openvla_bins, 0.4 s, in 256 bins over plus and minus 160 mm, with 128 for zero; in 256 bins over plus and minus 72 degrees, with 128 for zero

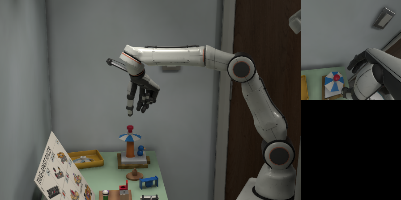R -62 41 1975, -18 93 32, 52 -19 83, 61, tips 21 26 176, 33 108 178, 9 108 178, -14 56 89, -30 54 80. Camera 1581, 1 -96 -26

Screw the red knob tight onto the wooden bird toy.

135 119 115 130 125 133 113 128 128 128 128 128 128 128 128 128 128 129 129 128 129 130
